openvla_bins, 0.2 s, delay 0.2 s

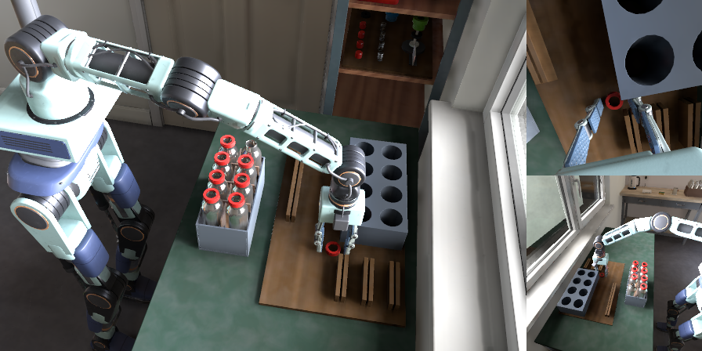R 171 168 1285, -1 66 75, 99 9 -6, 54. Base. Camera 1101, 1 -66 -75

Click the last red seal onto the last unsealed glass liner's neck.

128 128 128 128 128 128 27 128 128 128
